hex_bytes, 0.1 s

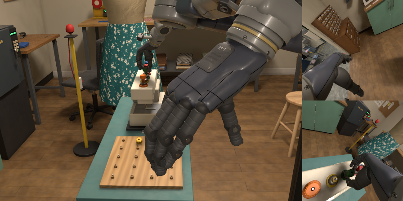R -44 410 1367, 0 100 0, -64 0 77, 39, tips 15 20 124, 24 73 125, 7 74 126, -10 40 66, -22 40 58. L 51 210 337, 0 100 0, 95 0 31, 96, tips 15 12 123, 21 -106 124, 4 -106 125, -13 -107 122, -28 -104 102. Base. Camera 661, -2 39 92, 100 4 0

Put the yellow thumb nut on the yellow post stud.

8027F97A780080080097F800800800800800800800800800800800800800800800800800800800800800000800800800800800800800800800800800800800800800800800800
